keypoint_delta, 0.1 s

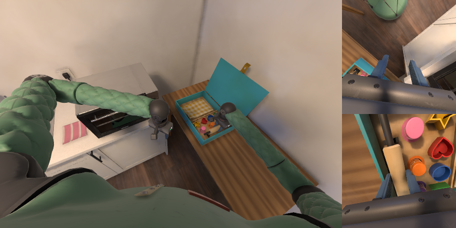R 337 790 468, 0 100 0, -45 0 89, 33. L -50 608 320, 0 100 0, -89 0 47, 50. Base. Camera 872, 0 80 60, 100 0 0

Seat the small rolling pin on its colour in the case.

R500502500496499509505499492 L500500500 B500500500
